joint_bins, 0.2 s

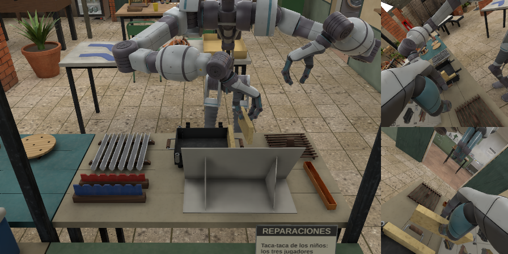R joints 97 27 -82 105 94 -60 -30, 587 135 237, 7 2 -100, -22 98 1, 14, tips 21 40 153, 30 74 155, 6 76 154. L joints 35 73 2 127 111 -86 -38, 459 330 356, 1 -1 -100, -16 99 -1, 30, tips 21 -33 153, 30 -83 155, 6 -83 155. Torso joints 509. Base. Camera 1774 147 892, -84 -17 -52, -19 98 -2

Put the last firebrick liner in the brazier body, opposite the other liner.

125 152 131 142 131 128 119 0 128 128 128 128 128 128 128 128 128 128 128 128 128 128 128 128 64 128 128 128 128 128 128 128 128 128 128 128 128 128
